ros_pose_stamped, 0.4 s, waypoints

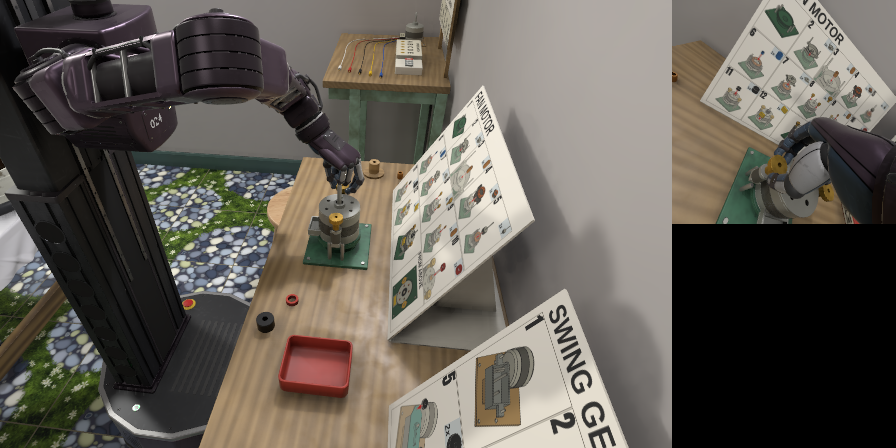R 473 -31 112, 0 0 -100, 97 -24 0, 18, tips 13 23 104, 20 54 105, 5 53 104, -9 35 49, -18 34 44. Base. Camera 542 -719 578, -9 77 -63, 99 12 0
pose: {position: {x: 0.4726, y: -0.0311, z: 0.1122}, orientation: {x: 0.788, y: 0.615, z: 0.001, w: 0.000}}
gripper: {position: 0.0185}
thumb: {thumb_x: 0.0132, thumb_y: 0.0226, thumb_z: 0.1043}
index: {index_x: 0.0201, index_y: 0.0541, index_z: 0.1055}
middle: {middle_x: 0.0053, middle_y: 0.0532, middle_z: 0.1044}
ring: {ring_x: -0.0085, ring_y: 0.0353, ring_z: 0.0492}
little: {little_x: -0.0183, little_y: 0.0341, little_z: 0.0444}
base: {forward: 0.0000, left: 0.0000, turn_left: 0.000}

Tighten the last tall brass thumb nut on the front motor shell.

pose: {position: {x: 0.4726, y: -0.0307, z: 0.1125}, orientation: {x: 0.582, y: 0.813, z: -0.003, w: -0.002}}
gripper: {position: 0.0285}
thumb: {thumb_x: 0.0120, thumb_y: 0.0180, thumb_z: 0.1046}
index: {index_x: 0.0201, index_y: 0.0594, index_z: 0.1057}
middle: {middle_x: 0.0053, middle_y: 0.0594, middle_z: 0.1045}
ring: {ring_x: -0.0086, ring_y: 0.0355, ring_z: 0.0502}
little: {little_x: -0.0183, little_y: 0.0342, little_z: 0.0455}
base: {forward: 0.0001, left: 0.0000, turn_left: 0.000}
